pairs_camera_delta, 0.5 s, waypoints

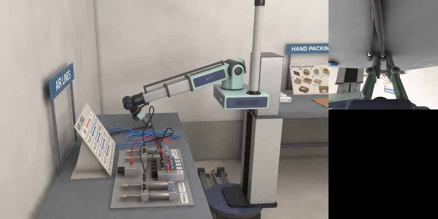R -110 98 2316, 54 62 57, -58 -23 78, 12. Base. Camera 1591, -1 -96 -28

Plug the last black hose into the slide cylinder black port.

position x=-6 y=-59 z=-21 rotation rx=-4.0 ry=-1.2 rz=+6.0 grip=-11 | base forward=+0 left=+0 turn_left=+0.0
